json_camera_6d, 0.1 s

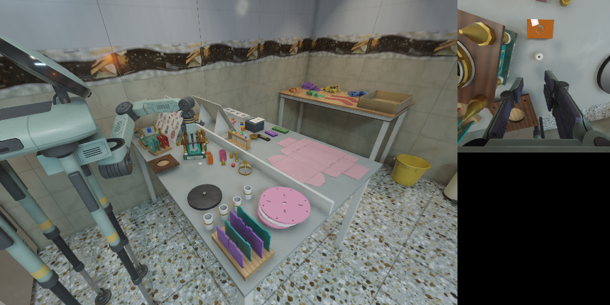R -214 -40 1122, 3 88 48, 38 43 -82, 37. Base. Camera 663, -4 -86 -51
{"arm": {"position": [-0.214, -0.040, 1.122], "rotation": [0.926, -0.202, 0.319, 0.377, 0.432, -0.819], "gripper": 0.037}, "base": [0.000, 0.000, 0.000]}

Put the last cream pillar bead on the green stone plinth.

{"arm": {"position": [-0.189, 0.003, 1.144], "rotation": [0.925, -0.220, 0.309, 0.378, 0.453, -0.808], "gripper": 0.037}, "base": [0.000, 0.000, 0.000]}
